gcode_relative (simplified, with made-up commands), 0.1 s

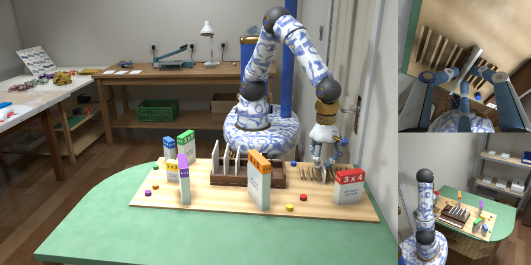R 429 242 53, 0 0 -100, 0 -100 0, 26, tips 0 -21 147, 18 11 147, -18 10 147. Base. Camera 1473 51 596, -91 -19 -38, -18 98 -5

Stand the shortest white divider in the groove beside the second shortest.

G91 G1 X0.0 Y0.0 Z0.0 A0.0 B0.0 C0.0 S24.2
M100 (thumb) 0.0 2.1 -0.8
M100 (index) -1.6 -1.0 0.0
M100 (middle) 1.2 -1.3 0.0
